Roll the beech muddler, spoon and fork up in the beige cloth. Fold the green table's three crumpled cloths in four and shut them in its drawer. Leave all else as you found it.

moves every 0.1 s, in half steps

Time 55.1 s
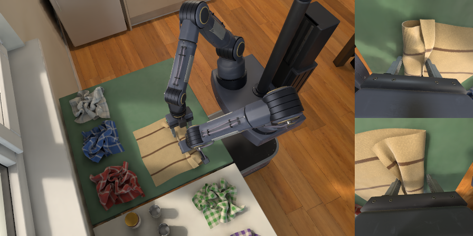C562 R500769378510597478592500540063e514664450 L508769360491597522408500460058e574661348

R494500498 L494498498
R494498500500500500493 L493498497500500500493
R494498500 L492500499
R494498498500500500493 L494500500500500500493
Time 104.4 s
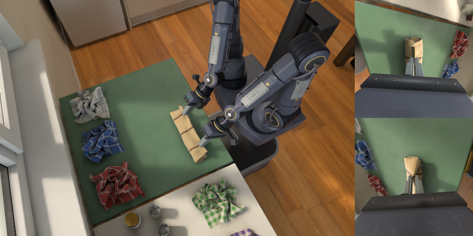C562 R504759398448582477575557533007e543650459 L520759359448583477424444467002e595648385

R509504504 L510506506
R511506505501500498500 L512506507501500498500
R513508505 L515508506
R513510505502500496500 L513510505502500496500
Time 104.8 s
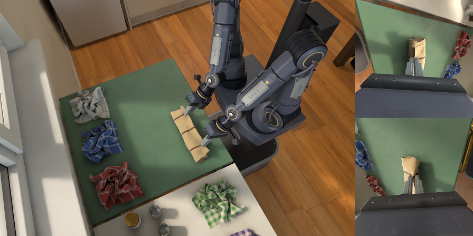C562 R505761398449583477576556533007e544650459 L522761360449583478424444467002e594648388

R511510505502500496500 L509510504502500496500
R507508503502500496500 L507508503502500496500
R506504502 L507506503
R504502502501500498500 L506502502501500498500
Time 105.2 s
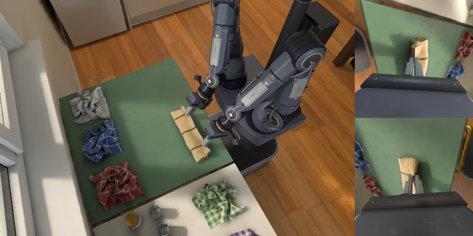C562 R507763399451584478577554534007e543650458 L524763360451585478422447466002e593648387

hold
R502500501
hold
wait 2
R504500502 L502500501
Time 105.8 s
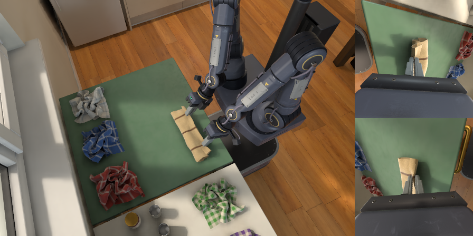C562 R507763399451585479578553534007e543650458 L524763360452585479422447466002e593648386

R504500502500500500506 L504500502500500500514
R506502502 L505502504500500500508
R506502502500502500512 L505502504499500502516
R507502505 L507500505
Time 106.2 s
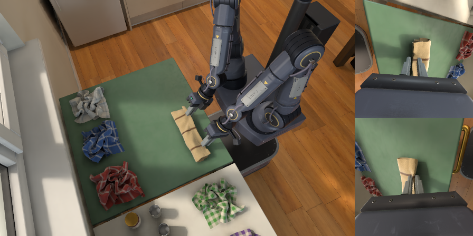C562 R508764399451585479578553533011e543650457 L525764361451585478422447466015e592648389

R509500506500500500517 L509498504500500500508
R513496505 L511498505
R513492505502500494503 L513498505502500494503
R514484508505500489500 L514488508505500489500
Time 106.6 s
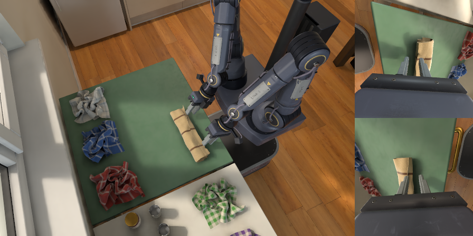C562 R510763401454586480579551534027e543650459 L527763362454586480421449465027e595648386

R512478503506500485506 L511476505508500486506
R509476499505500483500 L507472503509500484500
R505478493505498478510 L500474506511502483510
R502474484502496475500 L491474511516504481500
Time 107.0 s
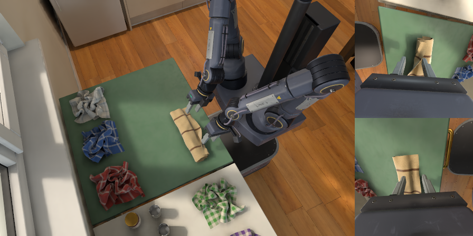C562 R512759400464592483584540536044e539650466 L528759363463592485416460463043e604649366

R502474475499496471511 L486474514521504480511
R499478470497496471500 L483478515523506481500
R498486469494496472511 L479486513522506483511
R493494469496496472500 L476494512522504483500
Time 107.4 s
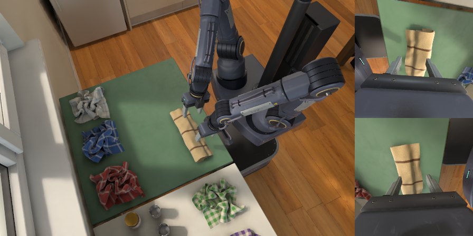C562 R511754394485597481590522538066e532652468 L524754365475597502411478461066e600649364

R491498470495496474510 L474498511519502484510
R486500471496498477500 L471500508519502484500
R483500474496500479508 L470500505518502488508
R485502474497500481500 L473500502515500491500
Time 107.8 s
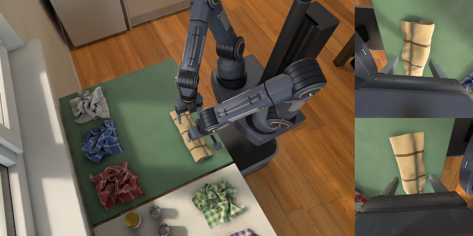C562 R508754387504598478592505539084e524656465 L517754366487598518408495460084e589651364

R489500480496500488500 L480500501511500494500
R494500489499500493500 L489500500506500496500
R496500494 L493500501503500497500
hold
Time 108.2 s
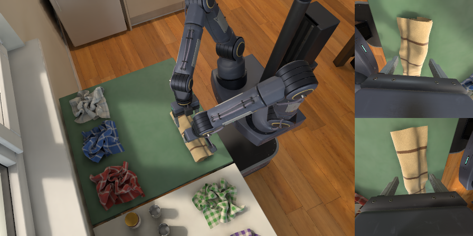C562 R506755384509597478592500540084e520658462 L514754366490597522408500460084e583652363

hold
hold
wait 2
R501500503 L502502501
R499504502 L500504500
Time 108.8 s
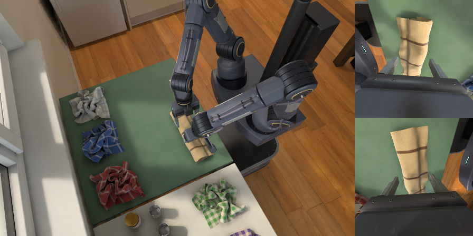C562 R506755384509597478592500540084e520658462 L514755366490597522408500460084e583652363

R498508499 L500510500
R496514498 L498514499
R496520498499500497500 L496520498
R496524498499500497492 L496524498500500500492
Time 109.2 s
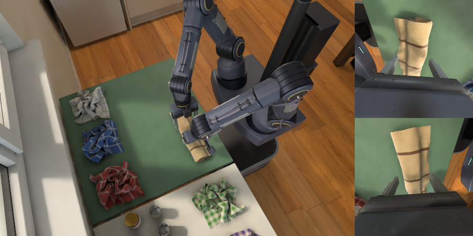C562 R505758384510597478592500540084e518659461 L513758366490597522408500460084e580653363

R498526499 L498526499
R500528500 L498526499
R499528502 L500526500
R499526502 L500526500
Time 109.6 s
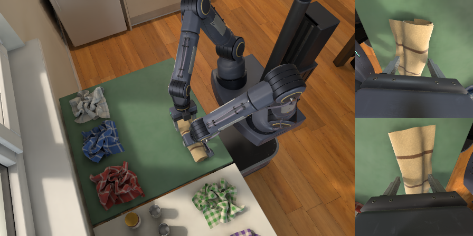C562 R505765384510597478592499540076e516661458 L513765366490597522408500460076e576654363

R502522501 L502522501
R502518501 L502518501
R500510500 L502512501
R499506502 L502506501
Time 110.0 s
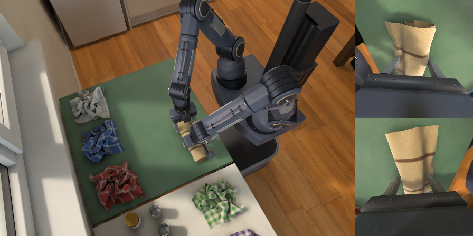C562 R505768383510597477592499540076e514663456 L513768365490597522408500460076e573656362

L502502501
hold
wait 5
R502500501500500500497 L499500502500500500497
R503500499501498503500
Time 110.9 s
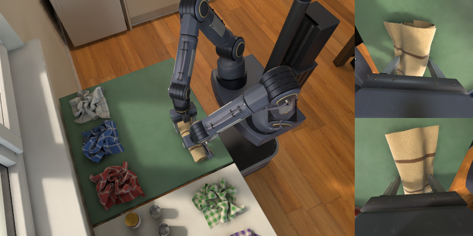C562 R505769384510597478592500540076e514663456 L512769366490597522408500460076e572656362

hold
L502498501500500500497
R502500501500500500497
L501498503499500502497
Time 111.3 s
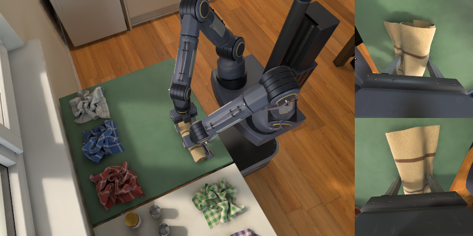C562 R505769383509597478591500540070e515663456 L512769366490597522408500460068e572656362

R502498501500500500497
L502498501500500500497
R502498501500500500497
L502500501500500500497
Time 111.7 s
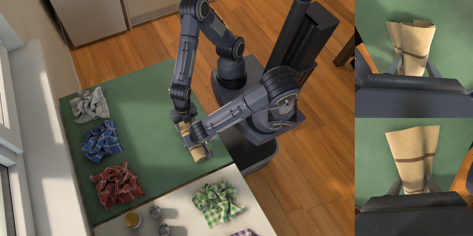C562 R505769383510597478591500540064e515663456 L512769366490597522408500460062e573656362

R502500501500500500497
L502498501498500499497
R501498503500500500497
L501498503500500500497
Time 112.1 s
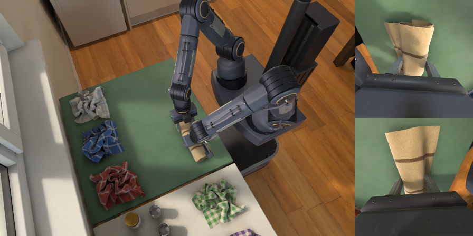C562 R505769383510597478591500540058e515663456 L512769366490597522408500460059e572656362

R502498501500500500497
L502500501500500500497
R500500500500500500497
L500500500500500500497
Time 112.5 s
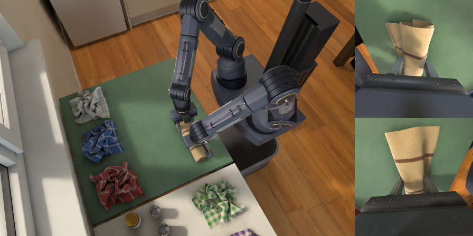C562 R505769383510597478591500540053e514663456 L512769366490597522408500460051e572656362

R502500501499500502497
R502498501 L502498501500500500497
R502498501500500500497
hold
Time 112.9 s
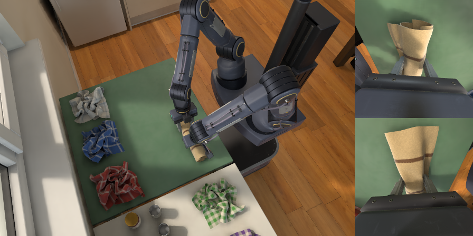C562 R505769383509597478591500540050e515663456 L512769366490597522408500460050e572656362

L501500503500500500497
R501500503500500500497
L502498501500500500497
R502498501500500500497
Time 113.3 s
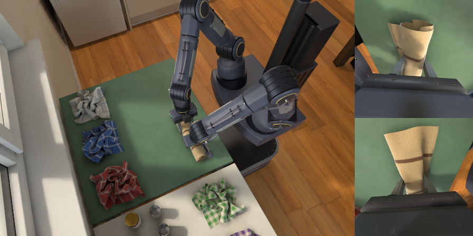C562 R505769383509597478591500540046e515663456 L512769366491597522408500460047e572656362

hold
R502500501500500500497
hold
R502500501500500500497
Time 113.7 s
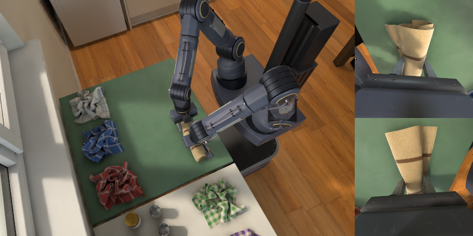C562 R505769383509597478591500540043e515663456 L512769366491597522408500460046e572656362

L501500503499500502497
R500498500500500500497
L502498501500500500500
hold
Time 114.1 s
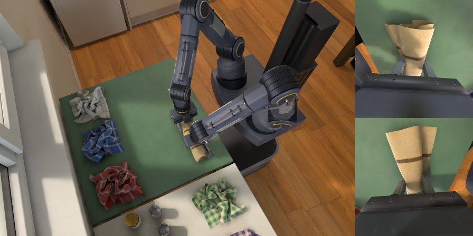C562 R505768383510597479591500541040e515663456 L512769366490597522408500460045e573656362

L500500500500500500497
R501500503
hold
hold
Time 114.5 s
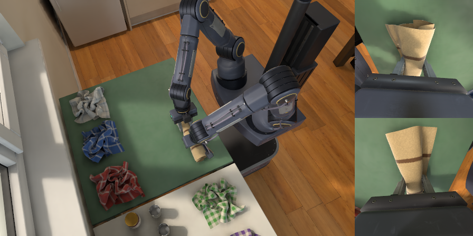C562 R505769383510597478591500541040e515663456 L512769366490597522408500460044e572656362

hold
hold
hold
hold
hold
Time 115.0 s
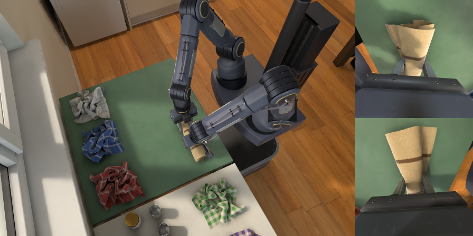C562 R505769383510597478591500541040e515663456 L512769366490597522409500460044e572656362

hold
R500500500500500500497 L502498501500500500497
hold
hold
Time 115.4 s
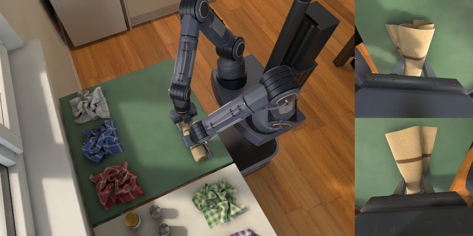C562 R505769383510597479591500541040e514663456 L512769366490597522409500459044e572656362

R502498501499500502497
hold
hold
hold
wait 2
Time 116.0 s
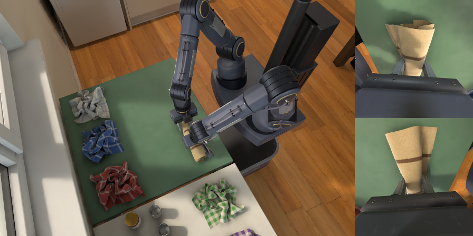C562 R505768383509597478591501541040e515663456 L512768366490597522409500459044e573656362

R502496501 L502496501
R500492500 L502492501499502502500
R500488500497502501497 L502488501499502502497
R497484501497502503497 L501482503498502504497
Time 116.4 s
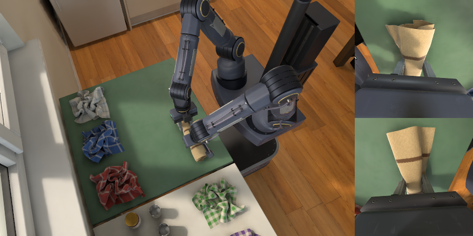C562 R505767383509597477592501540039e515662456 L512767365489597522408499460043e574655362

R497478501498500506500 L499478502498500506500
R496476500497500507497 L498476499497500507497
R493476497497502507497 L493476495497500507500
R483472493495502511500 L483470493495500511500
